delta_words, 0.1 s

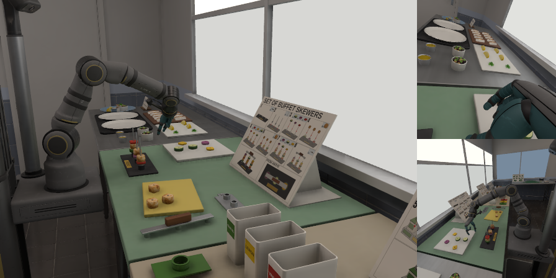R -204 365 1541, -41 91 11, 28 1 96, 29, tips 13 11 105, 13 68 106, 5 36 62. Base. Camera 473, 0 25 97, 100 1 0

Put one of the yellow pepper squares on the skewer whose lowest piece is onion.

R right 41 down 8 away 11 cw 14 close 1t500501500i500500500m500500500 B500500500
